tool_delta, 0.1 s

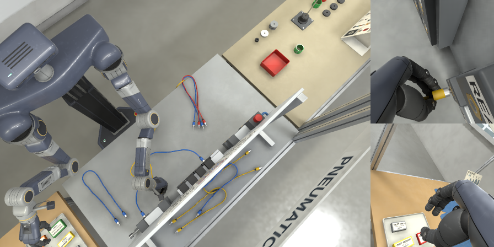R -580 1022 -232, 3 96 -28, 3 -28 -96, 27, tips 15 26 125, 24 68 126, 6 68 125, -10 40 66, -22 39 60. L -133 1264 -85, -9 81 -58, -64 -49 -59, 0, tips 7 -40 122, 23 -56 126, 7 -48 123, -10 -42 56, -22 -42 51. Base. Camera 2173, 0 97 24, 100 0 0

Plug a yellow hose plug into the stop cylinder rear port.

R501501501500500500500 L513503502499502501501t512474488i497517493m498511494r500500500l501501500 B500500500
